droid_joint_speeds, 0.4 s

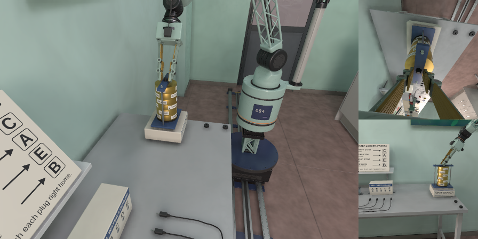R joints 59 21 108 -133 -41 87, 569 -570 316, 57 0 -82, 0 100 0, 33. Torso joints 35. Base. Camera 1485 -329 701, -82 -16 -55, -19 98 0

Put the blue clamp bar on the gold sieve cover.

[0.00, 0.00, 0.00, 0.00, 0.00, 0.00, 0.75, 0.000, 0.000, 0.000, 0.000]
